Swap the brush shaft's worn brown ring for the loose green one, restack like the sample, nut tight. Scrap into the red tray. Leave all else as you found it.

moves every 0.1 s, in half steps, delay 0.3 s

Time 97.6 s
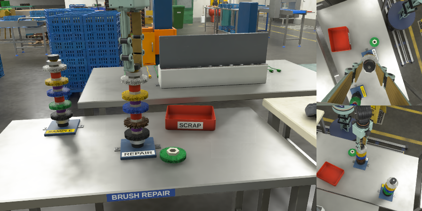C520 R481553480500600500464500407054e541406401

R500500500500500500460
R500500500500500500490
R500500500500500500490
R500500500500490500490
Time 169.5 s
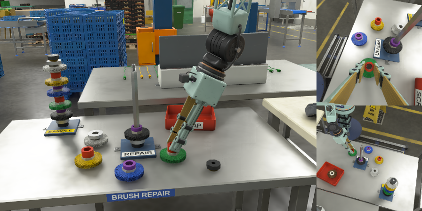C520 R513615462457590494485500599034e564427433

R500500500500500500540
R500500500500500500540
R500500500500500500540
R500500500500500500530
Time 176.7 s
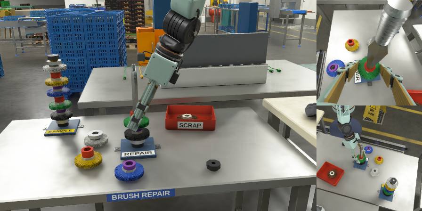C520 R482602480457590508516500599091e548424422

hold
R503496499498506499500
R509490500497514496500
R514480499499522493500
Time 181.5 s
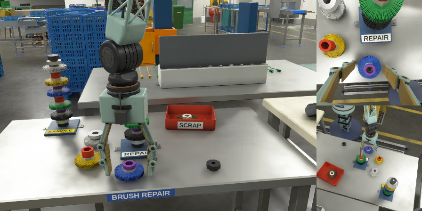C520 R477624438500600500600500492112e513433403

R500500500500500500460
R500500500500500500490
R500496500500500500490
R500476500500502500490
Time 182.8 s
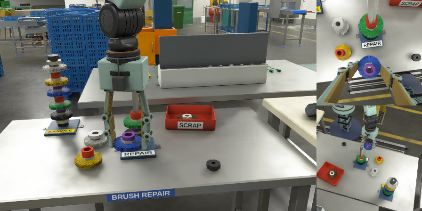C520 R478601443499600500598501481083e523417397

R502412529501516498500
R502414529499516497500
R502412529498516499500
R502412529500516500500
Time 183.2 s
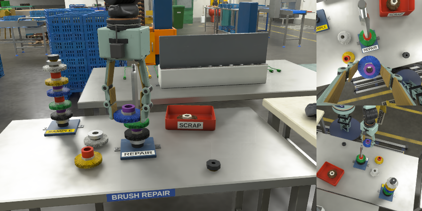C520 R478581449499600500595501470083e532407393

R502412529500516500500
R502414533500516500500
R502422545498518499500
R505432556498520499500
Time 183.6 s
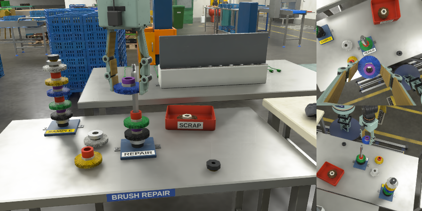C520 R479562455500600500591500459083e539399389

R504460574501520498500
R507488582501520498500
R506508575502516501500
R505516553502512501500
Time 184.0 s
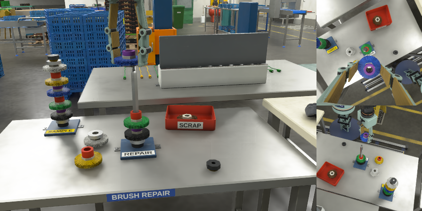C520 R480544464500600499584500446083e544396389

R503510527
R500506509
hold
hold
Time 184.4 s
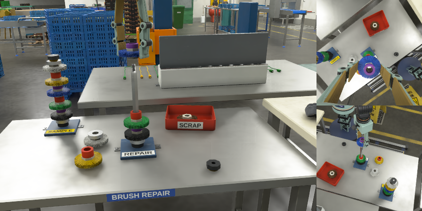C520 R481543479500600498577499436084e544403398

hold
hold
R500520500
R500540500
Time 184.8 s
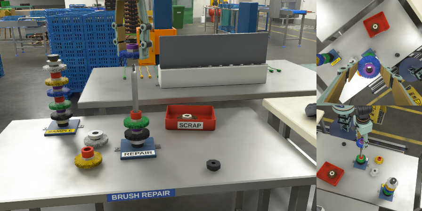C520 R481544480500600500577500436084e544403398

R499552502
R500550500
R501550498
R500552500
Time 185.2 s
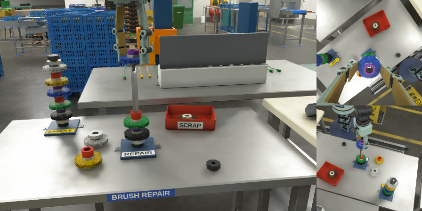C520 R481550480500600499577499436084e543404399

R500554500
R500560500
R500572500
R500582500
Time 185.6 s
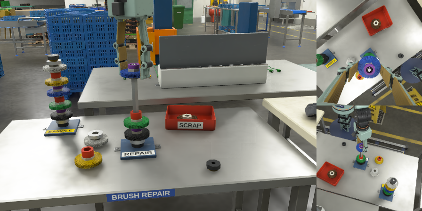C520 R481561480500600499577499436084e540409403

R500584500
R500578500
R500562500
R500542500
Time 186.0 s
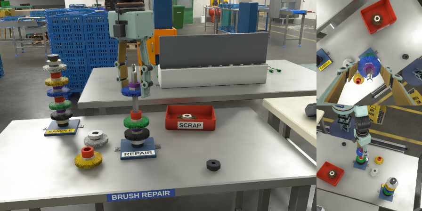C520 R481577480501600499577499436084e536416408

R500520500
R500506500
hold
hold
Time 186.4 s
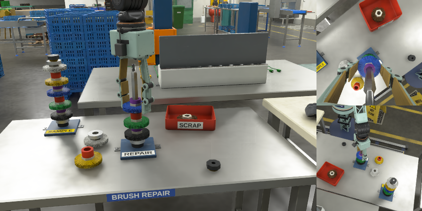C520 R481589480500600500577500436084e533423412

R500500500500500500528
hold
hold
hold
hold
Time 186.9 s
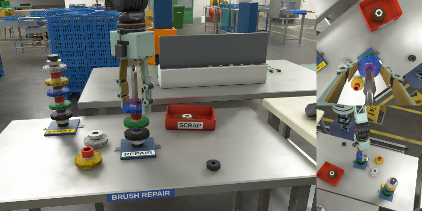C520 R481590480500600500577500436090e533424412

hold
R493496492500502500500
R479488477500506500500
R459484459500510500500
R442490444500514500500
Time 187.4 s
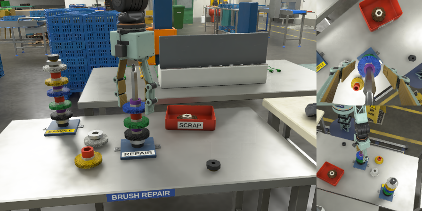C520 R481590480500600500577500436112e533424412

R429508442500516500500
R425528446500518500500
R424546455500516500500
R427558463500516500500
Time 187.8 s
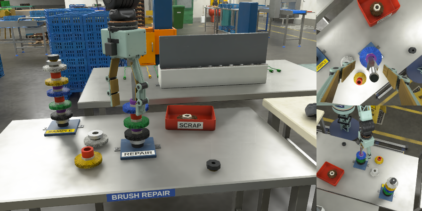C520 R473587472500600500572500431112e529421407

R431562468499514502500
R432566471499514502500
R441558474501512503500
R455542482501510503500
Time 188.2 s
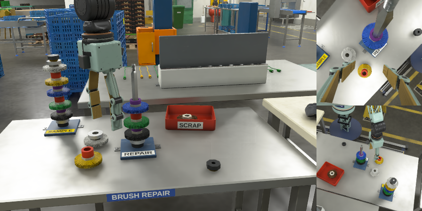C520 R457596462501600500563500422112e516429403

R475524488
R489510496500502504500
hold
hold
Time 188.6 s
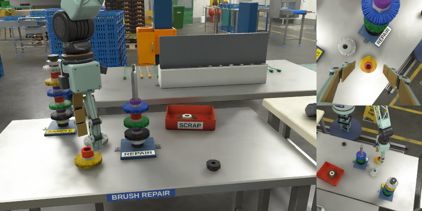C520 R444608457502600500555499416112e506440401

hold
R502520501
R502538501
R500554500
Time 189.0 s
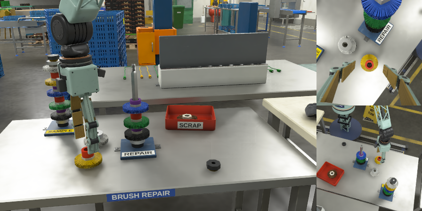C520 R443609456500600500554500416112e505441401

R500554500
R500550500
R500540500
R500522500
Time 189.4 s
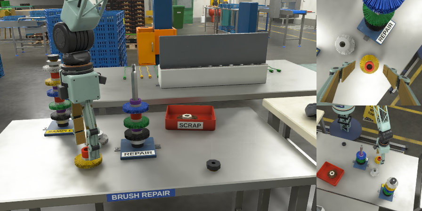C520 R443616456500600499554499416112e504445403

hold
hold
hold
R500500500500500500460
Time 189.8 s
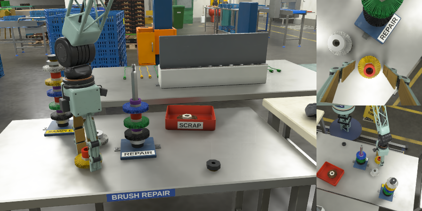C520 R443625456500600499554499416112e501451405

R501500498500500500460
R500500500500500500460
R500500500500500500460
R500500500500500500460
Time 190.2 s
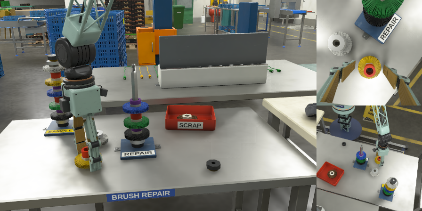C520 R443624456500600500554500416112e501451405

R500500500500500500460
R500496500500500500490
R502474501500502500490
R505446503500504500490
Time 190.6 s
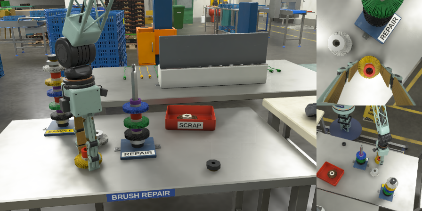C520 R443624456500600500554500416084e501451405

R512418507500510500500
R520408514500516500500
R525402516498518499500
R527402517498520499500
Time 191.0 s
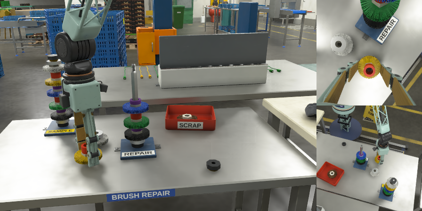C520 R443619456500600500553500415083e503447404

R529404518499522497500
R529404518499522497500
R528404520497522496500
R529404518497522496500
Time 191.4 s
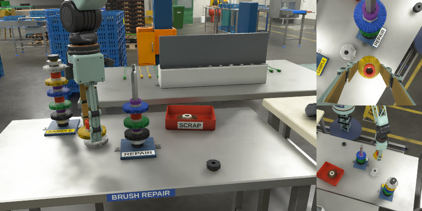C520 R448599460499600501541501409083e512432401

R529404518498520499500
R529404518500520500500
R529404518499522497500
R529406521499522497500
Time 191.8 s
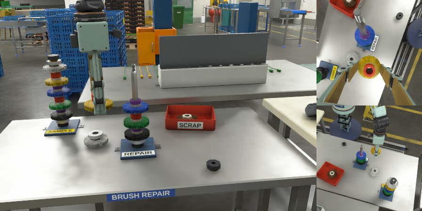C520 R455578463500600500525500403083e521420398

R538412526499524497500
R550422533498526499500
R563444543498526499500
R572466547498526499500
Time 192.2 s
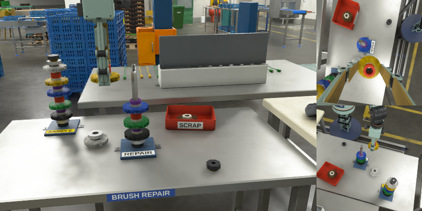C520 R461557468499600501510501400083e530409395

R566488542501522498500
R553500532501514498500
R527504517502506497500
R508502507
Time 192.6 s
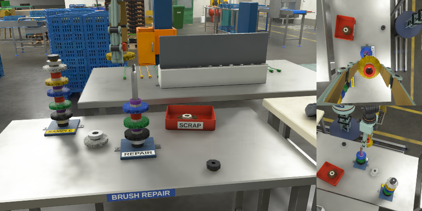C520 R474544476499600500490499400083e540403396

hold
hold
R500518500
R500538500
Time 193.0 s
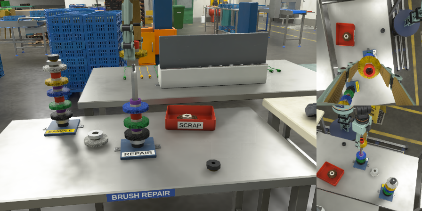C520 R481544480500600500483500401083e544403398

R500550500
R500548500
R501548498
R500552500
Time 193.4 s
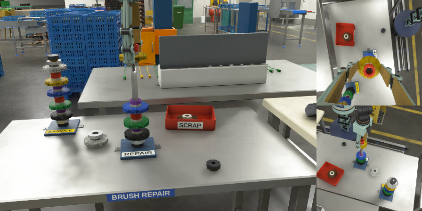C520 R481548480500600500483500401083e543404399

R500554500
R500554500
R500564500
R500572500
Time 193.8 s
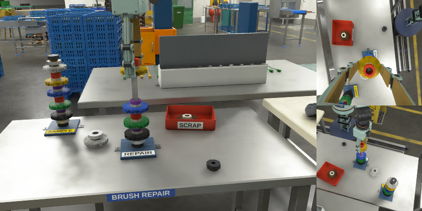C520 R481559480500600500483500401083e540409403

R500562500
R500540500
R500516500
hold
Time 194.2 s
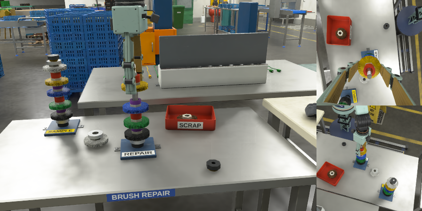C520 R481573480501600500483500401083e537415407

hold
hold
R500502500500500500528
hold
